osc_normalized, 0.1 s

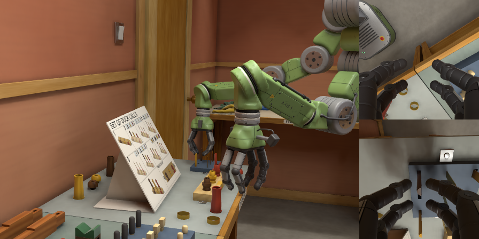R 590 -300 879, 0 14 -99, -100 0 0, 20, tips 19 -18 146, 18 18 146, -18 18 146, -18 -18 146. L 321 439 983, 0 0 -100, 57 82 0, 36, tips 18 26 146, 18 -26 147, -18 -26 147, -18 26 147. Base. Camera 205 1490 1301, 26 -95 -15, -96 -26 3

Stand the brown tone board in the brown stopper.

[0.000, 0.000, 0.000, 0.000, 0.000, 0.000, 0.76, 0.000, 0.013, 0.000, 0.000, -0.017, 0.000, 0.000, -0.013, 0.000, 0.000, 0.014, 0.001, 0.000, 0.000, 0.000, 0.000, 0.000, 0.000, 0.43, 0.000, 0.000, 0.000, 0.000, 0.000, 0.000, 0.000, 0.000, 0.000, 0.000, 0.000, 0.000, 0.000, 0.000, 0.000]
